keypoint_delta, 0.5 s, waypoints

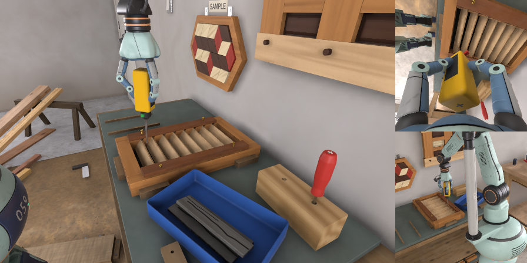R -139 189 567, -1 100 0, 98 1 19, 38, tips 0 -25 145, 15 14 144, -31 17 147. Base. Camera 1207, 0 47 88, 100 0 0

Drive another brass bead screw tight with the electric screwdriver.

R453497597515499504486499499t499524488i482487488m539476474
